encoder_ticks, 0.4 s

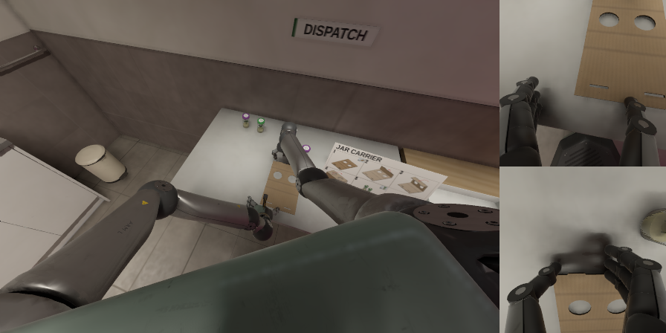R joints 37 5 9 41 19 -77 90, 640 -371 24, 1 -6 -100, -48 -87 4, 67, tips 0 -43 145, 23 41 147, 0 42 147, -23 42 147. L joints 57 -8 -128 83 -21 -65 -142, 395 -164 23, 61 -26 -74, -47 -88 -8, 126, tips 0 76 145, 23 -74 147, 0 -74 147, -23 -74 146. Torso joints 900. Base. Head -16 56. Camera 122 -18 815, 54 -15 -83, -27 -96 0
2472,2109,2153,2514,2263,1177,3070,67,0,-43,145,23,41,147,0,42,147,-23,42,147,2700,1954,592,2991,1809,1311,429,126,0,76,145,23,-74,147,0,-74,147,-23,-74,146,900,0,0,2048,1868,2682

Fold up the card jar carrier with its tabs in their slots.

2449,2100,2210,2555,2244,1185,3047,68,0,-44,145,23,42,147,0,42,147,-23,42,147,2702,1954,591,2992,1808,1311,433,126,0,75,145,23,-74,147,0,-74,147,-23,-71,148,899,0,0,2047,1868,2682
